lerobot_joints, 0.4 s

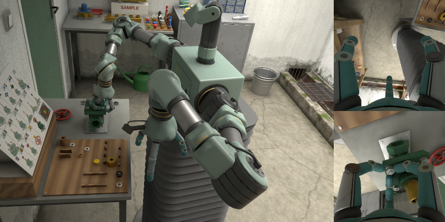R joints 100 65 -122 132 -134 88 -80, 362 -328 111, 7 -10 -99, 57 -82 12, 23, tips 0 -19 133, 17 10 132, -17 10 133. L joints 119 68 -81 137 -105 133 -35, 278 298 366, 0 0 -100, 50 -87 0, 142, tips 0 82 147, 71 -41 147, -71 -41 147. Torso joints 415. Base. Camera 487 890 967, -29 -77 -57, -95 29 9
{"right_j1.pos": 100.0, "right_j2.pos": 64.6, "right_j3.pos": -121.9, "right_j4.pos": 132.0, "right_j5.pos": -134.5, "right_j6.pos": 88.2, "right_j7.pos": -80.4, "right_grip.pos": 16, "right_thumb_x.pos": 0.0, "right_thumb_y.pos": -19.3, "right_thumb_z.pos": 132.5, "right_index_x.pos": 16.6, "right_index_y.pos": 9.9, "right_index_z.pos": 132.2, "right_middle_x.pos": -16.9, "right_middle_y.pos": 9.8, "right_middle_z.pos": 132.7, "left_j1.pos": 118.9, "left_j2.pos": 68.4, "left_j3.pos": -81.0, "left_j4.pos": 137.3, "left_j5.pos": -104.7, "left_j6.pos": 133.2, "left_j7.pos": -34.9, "left_grip.pos": 100, "left_thumb_x.pos": 0.0, "left_thumb_y.pos": 82.0, "left_thumb_z.pos": 146.6, "left_index_x.pos": 71.1, "left_index_y.pos": -41.0, "left_index_z.pos": 146.5, "left_middle_x.pos": -71.1, "left_middle_y.pos": -41.0, "left_middle_z.pos": 146.5, "t1.pos": 414.7, "forward.pos": 0.0, "left.pos": 0.0, "turn_left.pos": 0.0}

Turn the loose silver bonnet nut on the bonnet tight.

{"right_j1.pos": 99.4, "right_j2.pos": 62.1, "right_j3.pos": -120.7, "right_j4.pos": 128.9, "right_j5.pos": -132.8, "right_j6.pos": 87.6, "right_j7.pos": -80.8, "right_grip.pos": 16, "right_thumb_x.pos": 0.0, "right_thumb_y.pos": -19.5, "right_thumb_z.pos": 132.7, "right_index_x.pos": 16.0, "right_index_y.pos": 10.3, "right_index_z.pos": 132.3, "right_middle_x.pos": -17.3, "right_middle_y.pos": 9.6, "right_middle_z.pos": 132.9, "left_j1.pos": 118.9, "left_j2.pos": 68.4, "left_j3.pos": -81.1, "left_j4.pos": 137.2, "left_j5.pos": -104.7, "left_j6.pos": 133.1, "left_j7.pos": -35.0, "left_grip.pos": 100, "left_thumb_x.pos": 0.0, "left_thumb_y.pos": 82.0, "left_thumb_z.pos": 146.6, "left_index_x.pos": 71.1, "left_index_y.pos": -41.0, "left_index_z.pos": 146.5, "left_middle_x.pos": -71.1, "left_middle_y.pos": -41.0, "left_middle_z.pos": 146.5, "t1.pos": 414.7, "forward.pos": -0.3, "left.pos": 0.2, "turn_left.pos": 0.0}
